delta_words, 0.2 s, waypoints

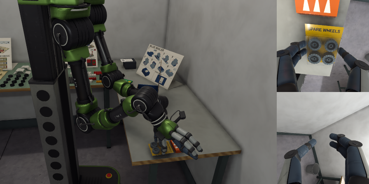R 197 494 541, 69 29 -66, -12 -86 -50, 33, tips 0 -26 146, 12 25 147, -12 25 146. L 143 773 890, 3 100 3, 20 2 -98, 78, tips 0 47 145, 12 -48 147, -12 -48 147. Base. Camera 1613, 2 46 89, 100 -4 0

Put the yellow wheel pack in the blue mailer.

R right 0 tipaway 0 open 1t500500500i500500500m500500500 L left 4 up 22 away 9 tipaway 13 cw 30 tipright 13 close 15t500481498i500517499m500516499 B500499499
